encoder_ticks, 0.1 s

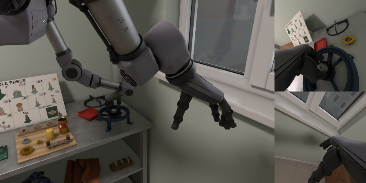R joints -46 118 119 14 -26 106, 487 -386 412, 0 0 -100, 100 0 0, 96, tips 15 -12 123, 26 105 124, 5 106 125, -16 106 122, -40 102 103. L joints 12 4 59 -16 -102 148, 343 385 88, 0 0 -100, 85 -52 0, 27, tips 16 -26 124, 22 -67 125, 5 -69 126, -12 -43 56, -28 -40 51. Torso joints 722. Base. Camera 253 -793 674, 19 91 -37, 98 -21 -1
1524,3394,3400,2206,1750,3254,96,15,-12,123,26,105,124,5,106,125,-16,106,122,-40,102,103,2180,2091,2717,1868,886,3729,27,16,-26,124,22,-67,125,5,-69,126,-12,-43,56,-28,-40,51,722,0,0,2048

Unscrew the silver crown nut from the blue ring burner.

1523,3394,3400,2205,1750,3255,96,15,-12,123,26,105,124,5,106,125,-16,106,122,-40,102,103,2092,2063,2810,1716,1002,3485,31,16,-23,124,22,-70,125,5,-72,126,-12,-43,56,-28,-39,51,722,0,0,2048
